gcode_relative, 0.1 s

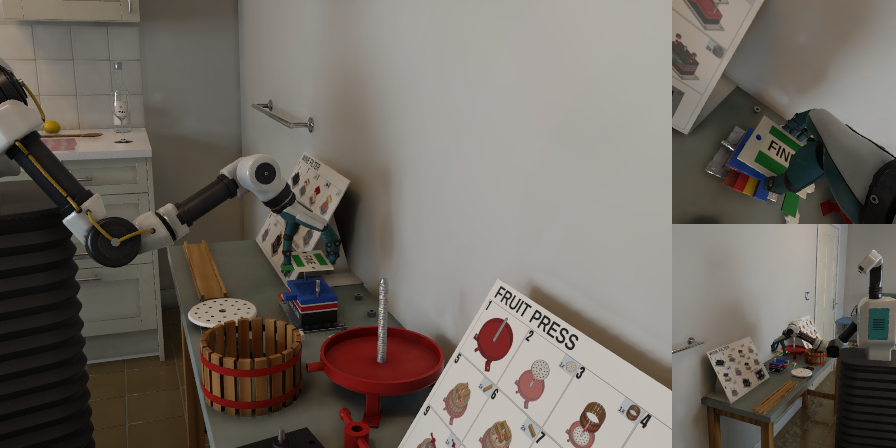R 576 -372 134, 1 0 -100, 95 -30 1, 76, tips 16 2 125, 20 93 126, 4 92 125, -13 92 121, -27 90 109. Base. Camera -123 -1529 596, 53 80 -27, 83 -55 1

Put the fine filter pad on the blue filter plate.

G91 G1 X-0.3 Y-3.2 Z-4.8 A0.0 B-0.3 C0.7 S60.7
